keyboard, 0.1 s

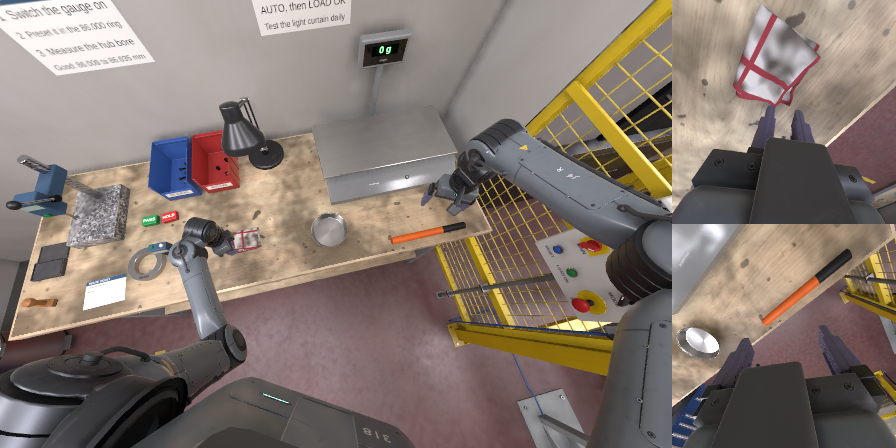R 329 635 311, 0 100 0, 96 0 -28, 94. L -404 841 226, 1 100 0, 54 0 -84, 26. Base. Camera 902, 0 93 36, 100 0 0

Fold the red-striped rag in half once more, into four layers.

L> r1 w1 q7
